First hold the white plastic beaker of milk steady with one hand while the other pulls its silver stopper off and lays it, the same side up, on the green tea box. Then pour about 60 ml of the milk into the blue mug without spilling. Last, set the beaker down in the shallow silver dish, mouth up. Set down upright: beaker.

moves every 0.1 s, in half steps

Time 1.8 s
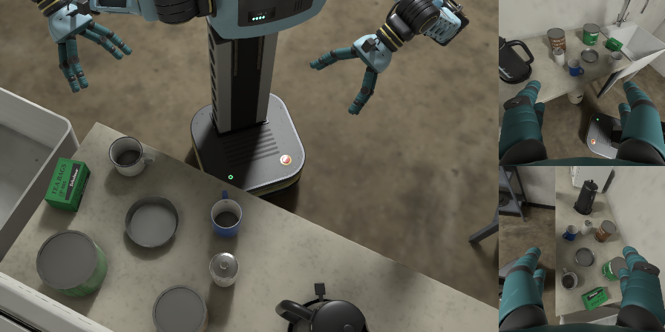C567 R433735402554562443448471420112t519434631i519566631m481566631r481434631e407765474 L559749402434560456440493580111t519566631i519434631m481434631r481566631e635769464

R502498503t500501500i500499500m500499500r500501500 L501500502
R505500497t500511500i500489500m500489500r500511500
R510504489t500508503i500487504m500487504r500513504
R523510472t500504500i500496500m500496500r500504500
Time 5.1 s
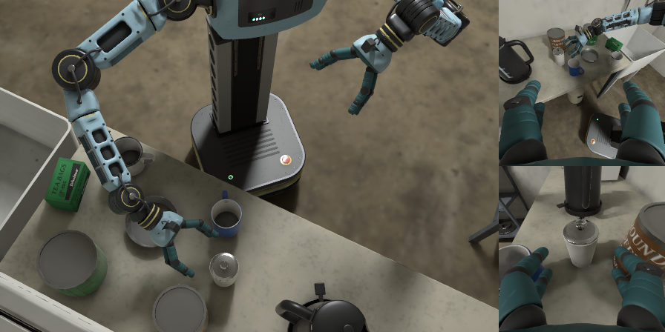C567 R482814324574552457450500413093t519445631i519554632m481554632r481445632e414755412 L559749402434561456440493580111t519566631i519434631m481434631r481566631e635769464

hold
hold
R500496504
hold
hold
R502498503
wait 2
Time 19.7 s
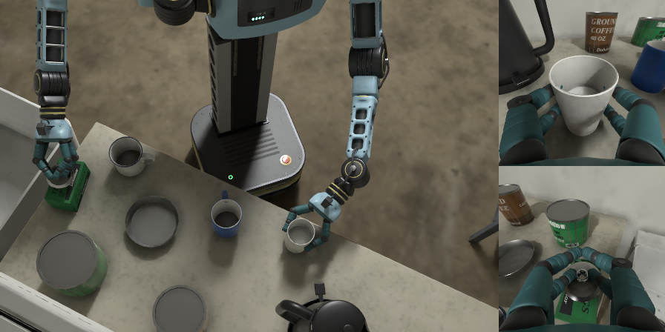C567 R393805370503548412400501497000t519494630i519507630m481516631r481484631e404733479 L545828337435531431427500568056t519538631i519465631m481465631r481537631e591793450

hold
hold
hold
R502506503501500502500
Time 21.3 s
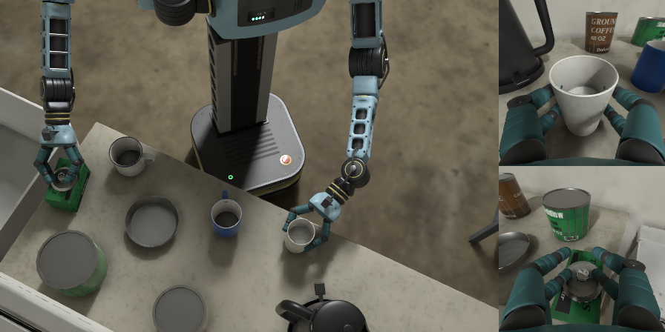C567 R393813370502548413400500497029t519477631i519522631m481523631r481477631e404740479 L545828337435531431427500568056t519538631i519465631m481465631r481537631e591793450

hold
hold
R501488506498502501500t500495500i500505500m500505500r500495500 Lt500496500i500506500m500506500r500494500
R503474508t500494500i500506500m500506500 L504498502t500501500i500501500m500499500r500499500
R509450511t500483500i500517500m500517500r500483500 Lt500502500i500498500m500498500r500502500
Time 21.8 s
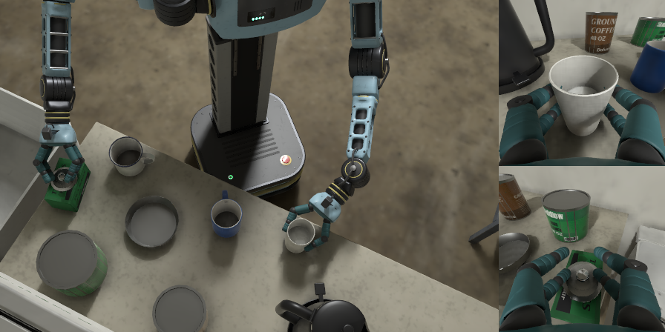C567 R393812371502548412400499498036t519474631i519526631m481526631r481474631e404740480 L545828337435531431427500568057t519538631i519464631m481464631r481537631e591793450

R521430508t500474500i500527500m500526500r500474500 Lt500504500i500496500m500496500r500504500
R547418492t500476500i500525500m500525500r500475500 Lt500510500i500488500m500488500r500510500
R575418473i500518499 L502496503t500516500i500482500m500483500r500516500
R595428453499498498500 L508494509t500511500i500486500m500487500r500512500
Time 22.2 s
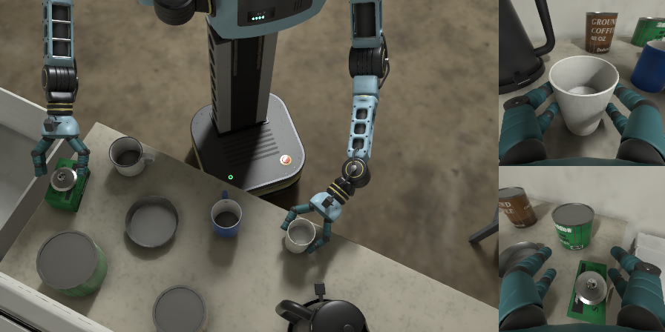C567 R399800370501548412400499498086t519448632i519551632m481551631r481449632e406734484 L546827337435531431427500568076t519548631i519455631m481455631r481546631e591793450

R607440441500494500500 L516492518t500505500i500493500r500507500
R613446435500488500500 L531484535t500499500r500501500
R614448434500484500500e474528443 L549476552t500499500
R615450436501476502500 L566468572
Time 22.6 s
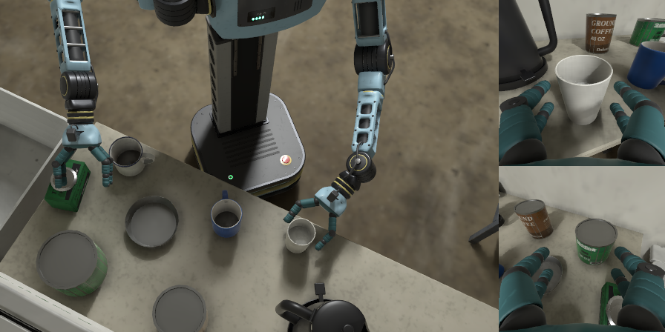C567 R418790359506549413400499493091t519447631i519554631m481554631r481447631e404742480 L550825342435532431427500568088t519552631i519448631m481448631r481552631e597796455

R618454436501472502500 L579466585502498499500
R622460439501468502500 L587472583507490496500
R625468444503466501500 L587480568513478494500e570498579
R628480452503466501500 L585488546516470492500e551494563
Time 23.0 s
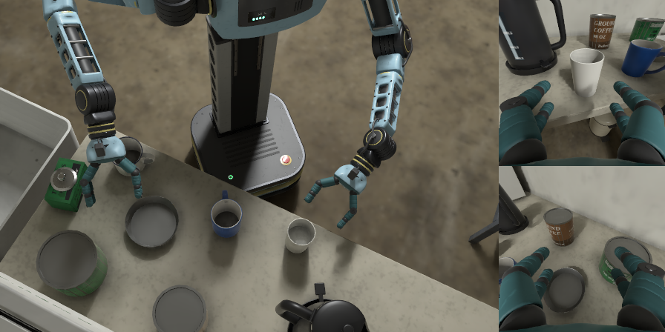C567 R438784348520550416403499476091t519447631i519554631m481554631r481447631e400740464 L564821355440536428423500564088t519552631i519448631m481448631r481552631e611797469

R631490461503466501500 L581494528518464491500
R634502469501466502500 L582496515519460488500
R636512477501464502500 L582496511519460488500
R637522486503464501500 L580494507517462489500
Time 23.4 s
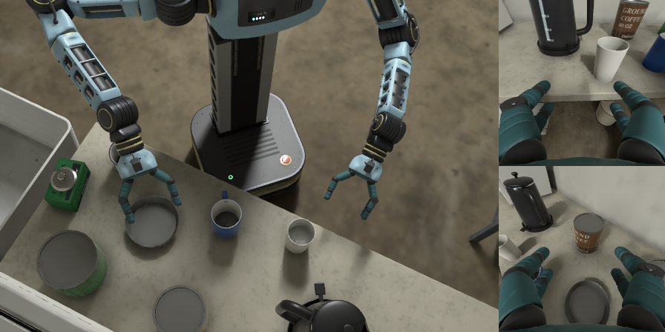C567 R461783341536552422410498457091t519447631i519554631m481554631r481447631e399740446 L578820358459547422411499546088t519552631i519448631m481448631r481552631e615797476

R637528493503464501500 L574496506515468491500
R634536500503466501500 L560498505510478494500
R634542504501466502500 L544498503507488496500
R630548509504466502500 L525498503
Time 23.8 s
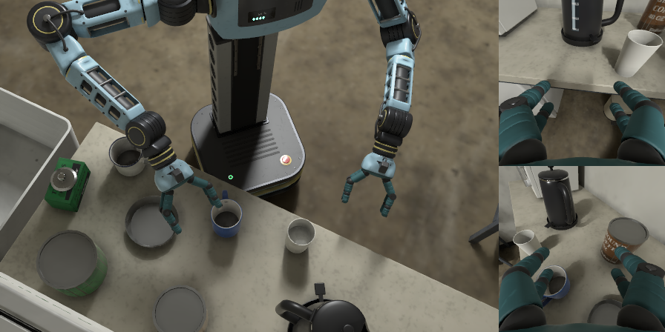C567 R481788340549553431419499442091t519447631i519554631m481554631r481447631e403742429 L588820359472554420406500533088t519552631i519448631m481448631r481552631e616797478

R631552513504466502500
R626556518503466501500
R626560521503468501500
R622564523501472502500e567524414
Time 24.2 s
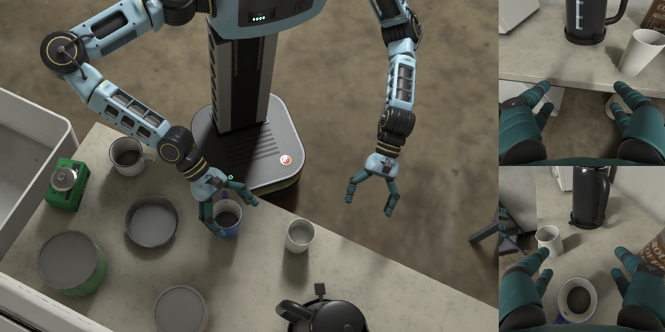C567 R506799342562555444433499426091t519447631i519554631m481554631r481447631e411746414 L590820358474555421405500532088t519552631i519448631m481448631r481552631e617796478

R619564525501476502500e569530422
R605558525501484502500
R589550522500490500500
R565536518
